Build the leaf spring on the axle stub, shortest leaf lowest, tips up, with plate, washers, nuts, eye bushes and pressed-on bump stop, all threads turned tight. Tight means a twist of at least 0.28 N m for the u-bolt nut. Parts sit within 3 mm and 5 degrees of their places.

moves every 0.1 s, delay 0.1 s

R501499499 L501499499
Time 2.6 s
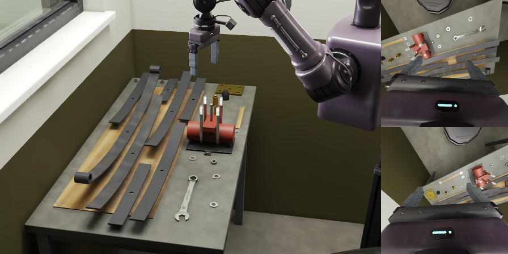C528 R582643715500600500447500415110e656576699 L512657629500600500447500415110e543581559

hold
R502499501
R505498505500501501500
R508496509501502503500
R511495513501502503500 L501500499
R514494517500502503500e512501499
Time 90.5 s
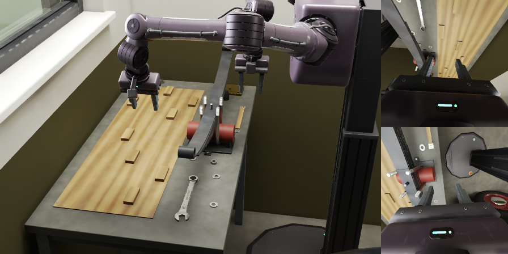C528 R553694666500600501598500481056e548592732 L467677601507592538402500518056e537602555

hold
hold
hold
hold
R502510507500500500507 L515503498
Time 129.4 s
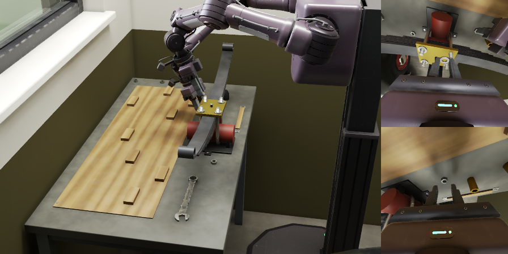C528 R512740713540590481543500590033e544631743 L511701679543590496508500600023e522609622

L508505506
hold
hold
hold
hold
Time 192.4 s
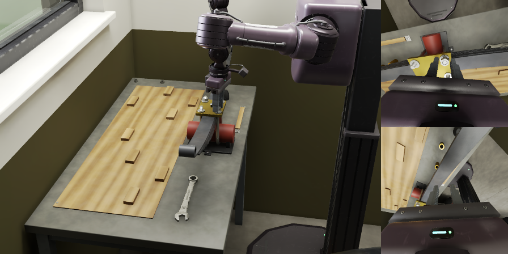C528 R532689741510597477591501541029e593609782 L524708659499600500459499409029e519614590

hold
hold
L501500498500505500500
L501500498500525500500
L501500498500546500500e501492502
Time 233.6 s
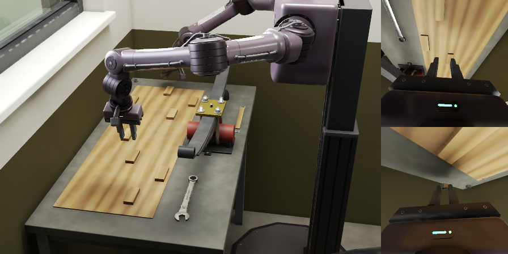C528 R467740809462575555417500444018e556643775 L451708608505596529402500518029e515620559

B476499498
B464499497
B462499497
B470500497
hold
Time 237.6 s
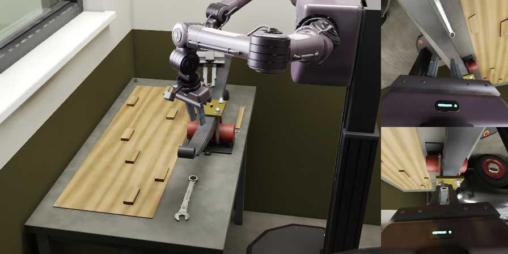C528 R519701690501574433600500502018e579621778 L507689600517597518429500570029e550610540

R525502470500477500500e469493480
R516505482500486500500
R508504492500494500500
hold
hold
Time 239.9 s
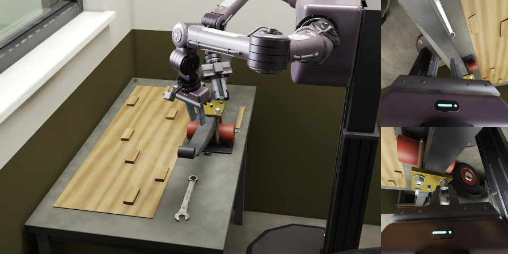C528 R528707678521574437595500532018e566621769 L507689600517597518429500570029e550610540

hold
R501500501500500500511
hold
hold
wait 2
L501499501
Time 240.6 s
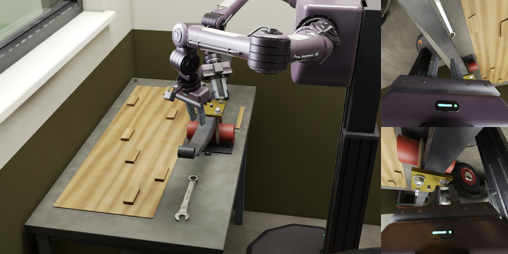C528 R528707678521574437595499532029e566621769 L507689600517597518429500570029e550610540

hold
hold
R503500500508478505500
R503501501517457511500e451460445
R500501500520451516500
R500501501518451518500
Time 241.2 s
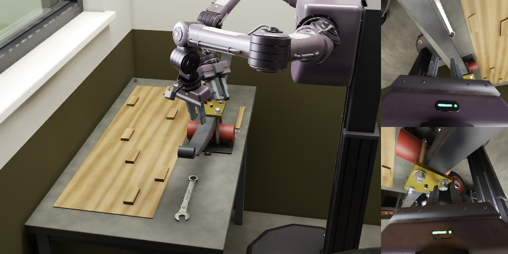C528 R529707679532583454580502560029e555613758 L507689601517597517429500570029e550610540

R502500503514450521500
R502500504509450523500e495465458
R501500504504451524500e504468473 L503498503
R499500502500451523500e508475486
R499500501498450514500
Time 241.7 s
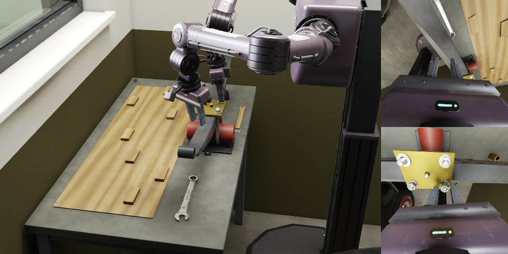C528 R528708679512599499498501600029e549592733 L507689600517597518429500570029e550610540

R500499500499450504500e502493495
R501499500500450500500e500498498
R501500500500450500500e499502501
R502500500500450500500
R502499501500450500500e500498498
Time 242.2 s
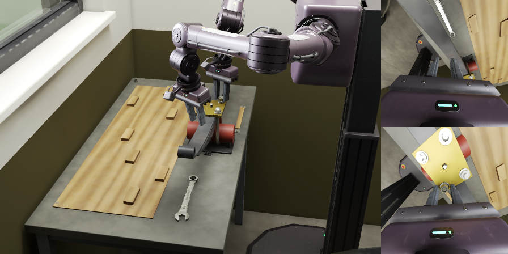C528 R528708679500600500417500556029e551588731 L507689600517597518429500570029e550610540

R501499501500450500500e499502502
R501500500500450500500
R501500501500450500500e499502500
R501499501500450500500e499503502
R501499501500450500500e498504502
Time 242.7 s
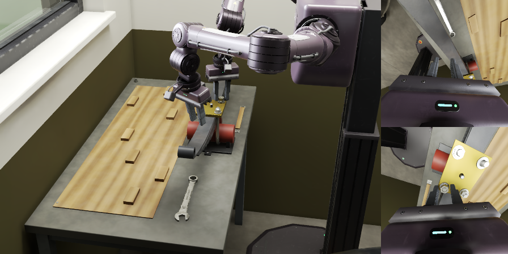C528 R528708679500600500406500465029e551587730 L507689600517597518429500570029e550610540

R501499501500450500500
R501500500500450500500
R502500500500453500483
R502499500500471500500
R501499501500490500500
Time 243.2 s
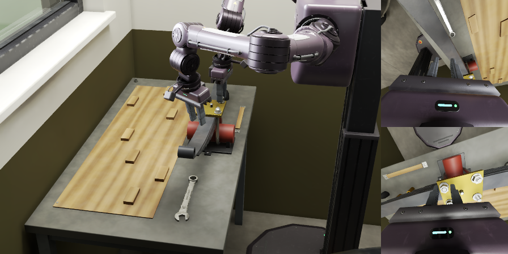C528 R528708679500600500472500404029e552585728 L507689600517597518429500570029e550610540

hold
hold
hold
R501499501500504500500
R501499501500524500500
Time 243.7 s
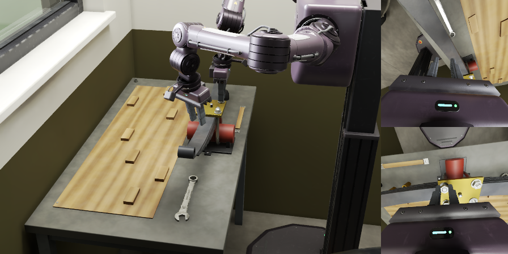C528 R528708679500600500481500402018e552584728 L507689600517597518429500570029e550610540

R501500501500546500500
R501500501500555500500
R501500501500556500500
R501500501500557500500e496514510
R501500501500557500500
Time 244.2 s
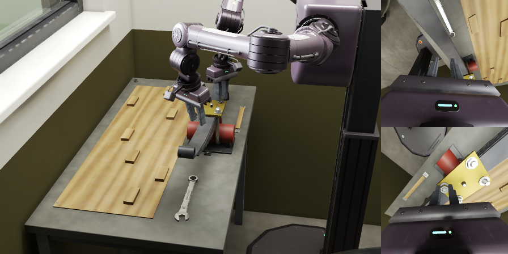C528 R528708679500600500417500444018e550590733 L507689600517597518429500570029e550610540

R501500501500557500500
R501500501500557500500e497513509
R502499501500557500500
R502499501500557501500
R502499501500557500500
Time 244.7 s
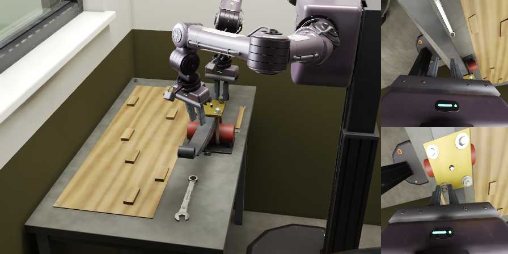C528 R528708679500600500412500547018e549597738 L507689600517597518429500570029e550610540

R502499501499556500500e498512506
R502499501499556501500
R502499501500557500500
R502500500500557500500
R502500500500557500500e498512504
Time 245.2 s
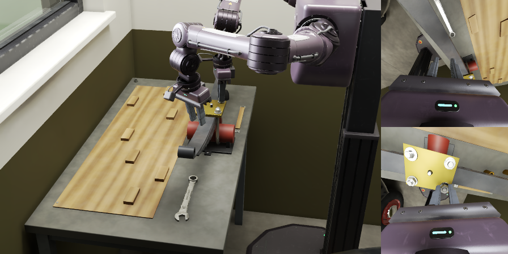C528 R528708679500600500499500600018e547605743 L507689600517597518429500570029e550610540

R502499500499557500500
R502499500499557500500
R502499500499557500500e499507501
R502499500499557500500e500498499
R502500500499556500500
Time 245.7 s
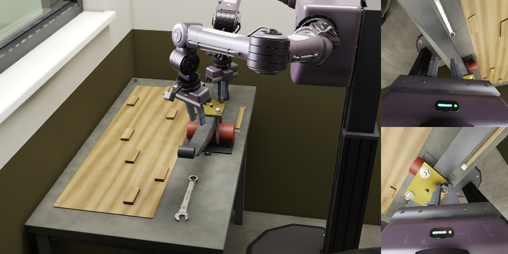C528 R528708680500600500588500548018e547611745 L507689600517597518429500570029e550610540

R502500500499557500500e500499499
R502500500499557500500e500498499
R501500499499557500500e500501501
R501500500499557501500e500500500
R501500500499553501510
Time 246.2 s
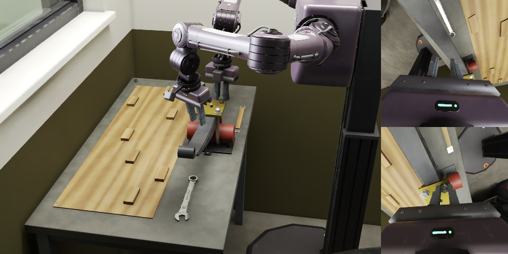C528 R528708680500600500584500445018e547610745 L507689600517597518429500570029e550610540

R501499500500533500500
hold
hold
R501500501499496501500
R501500501499476501500e501493498
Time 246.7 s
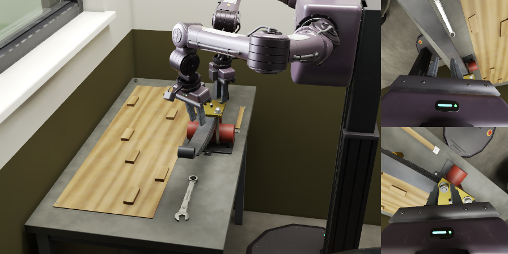C528 R528708679500600500547500412028e547611745 L507689600517597518429500570029e550610540

R502500501500454500500
R502499500501444500500
R501499500500443500500e501486494
R501499501500443500500
R501499501500442500500
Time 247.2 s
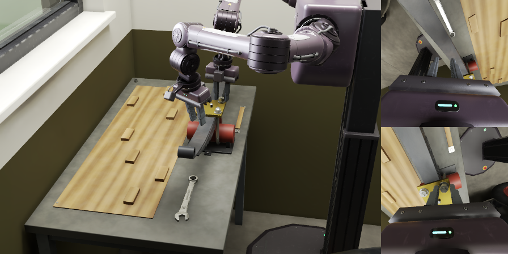C528 R528708679500600500596500471028e547606743 L507689600517597518429500570029e550610540

R501499501500442500500e501487493
R501500501500442500500
R501499501500443501500
R501499501500443501500e502486491
R502500501500442500500
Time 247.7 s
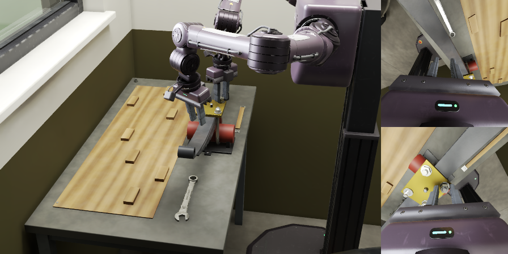C528 R528708679500600500570500571028e548599739 L507689600517597518429500570029e550610540

R502499500500442500500
R501499500500443500500e502486488
R501500501500443500500
R501500501500442500500
R502499501500442500500
